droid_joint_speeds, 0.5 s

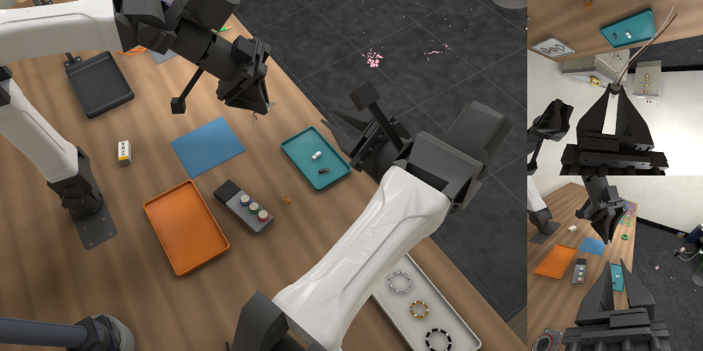R joints 17 38 51 65 24 94, 463 7 287, -10 93 -37, 89 24 39, 18. L joints 15 -4 103 37 74 -16, 426 168 187, 58 -43 -70, 60 80 0, 16. Camera 225 -341 796, 18 52 -83, 86 -49 -12

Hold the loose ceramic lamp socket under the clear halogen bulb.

[0.00, 0.00, 0.00, 0.01, 0.00, 0.00, 0.76, 0.00, 0.60, -0.24, 0.56, 0.43, 0.56, 0.83]
